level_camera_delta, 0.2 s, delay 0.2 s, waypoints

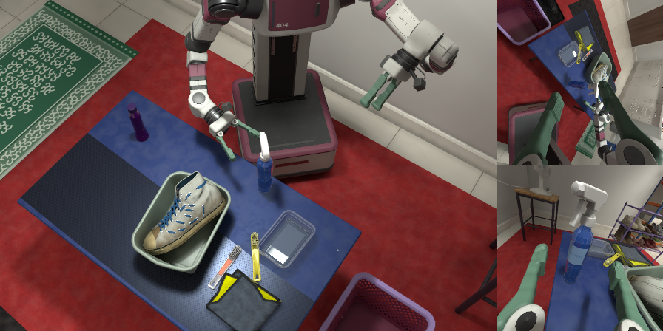R -39 1403 871, 70 21 -68, -70 0 -72, 100. L 309 1136 839, -55 71 -45, -59 -71 -39, 60. Camera 1570, -2 87 50, 100 2 0

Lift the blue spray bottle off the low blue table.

R499532500 L500531500501499501500
